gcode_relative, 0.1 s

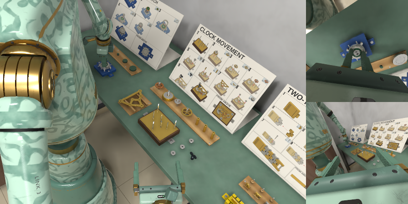R 318 -248 236, 6 100 -7, 100 -6 3, 110. L 166 446 46, 0 0 -100, 14 99 0, 25. Base. Camera 197 -654 978, 14 66 -74, 99 -12 8

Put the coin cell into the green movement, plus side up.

T2 G91 G1 X-0.1 Y3.0 Z4.0 A0.0 B-0.1 C1.0 S61.8
